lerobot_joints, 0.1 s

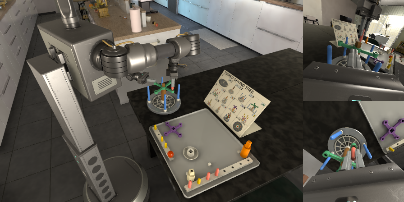R joints 86 15 -109 81 -70 -1 22, 552 -142 1014, -1 0 -100, -71 -70 1, 13. L joints 25 18 -37 63 -43 30 10, 542 27 975, 30 -95 0, -95 -30 0, 0. Torso joints 935. Base. Camera -272 -827 1753, 52 57 -64, 71 -70 -5
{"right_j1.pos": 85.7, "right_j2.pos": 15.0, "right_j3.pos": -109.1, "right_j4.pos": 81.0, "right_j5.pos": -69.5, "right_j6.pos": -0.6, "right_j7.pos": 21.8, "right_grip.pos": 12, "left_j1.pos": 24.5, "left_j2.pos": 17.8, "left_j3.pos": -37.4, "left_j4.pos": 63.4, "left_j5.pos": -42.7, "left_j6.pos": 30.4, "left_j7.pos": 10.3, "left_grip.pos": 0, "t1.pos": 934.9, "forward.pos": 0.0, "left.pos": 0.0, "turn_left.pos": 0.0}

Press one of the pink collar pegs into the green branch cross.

{"right_j1.pos": 84.8, "right_j2.pos": 14.7, "right_j3.pos": -109.5, "right_j4.pos": 79.9, "right_j5.pos": -68.8, "right_j6.pos": -1.1, "right_j7.pos": 21.1, "right_grip.pos": 0, "left_j1.pos": 24.8, "left_j2.pos": 17.7, "left_j3.pos": -37.7, "left_j4.pos": 62.7, "left_j5.pos": -42.7, "left_j6.pos": 30.5, "left_j7.pos": 10.2, "left_grip.pos": 0, "t1.pos": 934.9, "forward.pos": 0.0, "left.pos": 0.0, "turn_left.pos": 0.0}
